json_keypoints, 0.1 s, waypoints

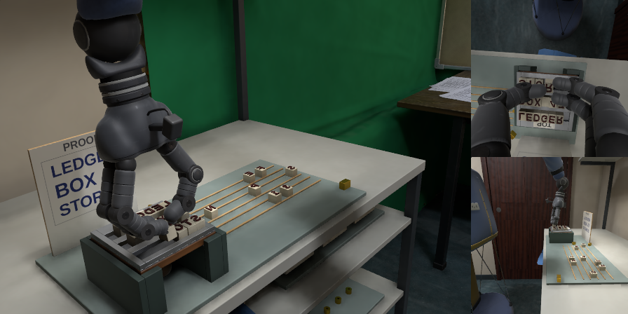R 617 74 114, -17 -8 -98, -14 99 -5, 9, tips 0 -17 159, 15 14 160, -15 14 160. Base. Camera 125 316 421, 74 -56 -37, -62 -79 -5
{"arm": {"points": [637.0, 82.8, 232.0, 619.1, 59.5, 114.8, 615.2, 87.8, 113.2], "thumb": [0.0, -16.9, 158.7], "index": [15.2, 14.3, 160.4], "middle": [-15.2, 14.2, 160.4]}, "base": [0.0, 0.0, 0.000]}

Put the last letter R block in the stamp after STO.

{"arm": {"points": [637.4, 80.7, 228.0, 619.1, 61.8, 110.5, 616.3, 81.5, 109.5], "thumb": [0.0, -13.1, 156.8], "index": [15.2, 10.8, 158.3], "middle": [-15.2, 11.8, 158.5]}, "base": [0.0, -0.1, -0.001]}
